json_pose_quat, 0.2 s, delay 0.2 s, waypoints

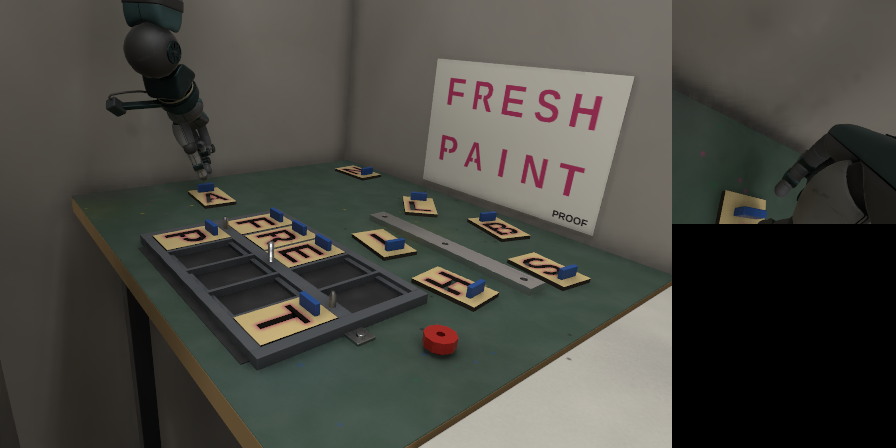R 500 -75 48, 5 -27 -96, 98 18 0, 14, tips 15 26 125, 15 68 126, 6 43 74. Base. Camera -320 -415 285, 93 11 -36, 14 -99 5
{"arm": {"position": [0.500, -0.075, 0.048], "rotation": [0.106, 0.634, 0.761, -0.088], "gripper": 0.014, "thumb": [0.015, 0.026, 0.125], "index": [0.015, 0.068, 0.126], "middle": [0.006, 0.043, 0.074]}, "base": [0.000, 0.000, 0.000]}

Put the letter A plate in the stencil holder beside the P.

{"arm": {"position": [0.500, -0.075, 0.036], "rotation": [0.104, 0.636, 0.759, -0.087], "thumb": [0.015, 0.027, 0.125], "index": [0.015, 0.067, 0.126]}, "base": [0.000, 0.000, -0.001]}
